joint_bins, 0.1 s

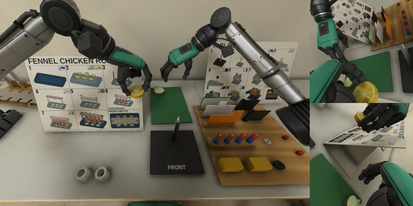R joints 82 31 -48 81 94 -88 -62, 578 -85 174, 23 5 -97, -19 98 0, 70, tips 15 4 124, 24 89 125, 7 89 126, -10 40 66, -22 39 60. L joints 87 48 -55 118 88 -79 8, 450 59 208, 1 0 -100, -51 86 -1, 41, tips 15 -18 124, 24 -74 126, 6 -74 126, -9 -41 64, -21 -39 58. Torso joints 198. Base. Head 0 34. Camera 167 1 428, 71 0 -71, 0 -100 0

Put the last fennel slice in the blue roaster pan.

129 117 125 110 124 133 119 186 128 128 128 128 128 128 128 128 128 128 128 128 128 128 128 128 128 128 128 128 128 128 69 128 128 128 128 128 128 128 128 128 128 128 128 128 128 128 128 128 128 128 128 128
